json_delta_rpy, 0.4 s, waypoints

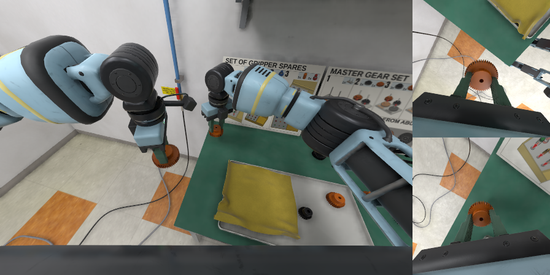R 601 -40 911, 0 0 -100, 49 -87 0, 37. L 409 115 1007, -1 0 -100, -99 -14 1, 43. Base. Head 0 49. Camera 191 1 1311, 66 0 -75, 0 -100 0

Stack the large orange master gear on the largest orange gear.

{"right": {"position": {"x": -37.1, "y": -51.9, "z": 31.5}, "rotation": {"roll": 0.0, "pitch": 0.2, "yaw": -1.7}, "grip": 0.00}, "left": {"position": {"x": 5.1, "y": -1.9, "z": 0.7}, "rotation": {"roll": 0.5, "pitch": -0.1, "yaw": 13.1}, "grip": 0.30}, "base": {"forward": 0.1, "left": 0.0, "turn_left": 0.0}, "head": {"pan": -0.1, "tilt": 0.0}}
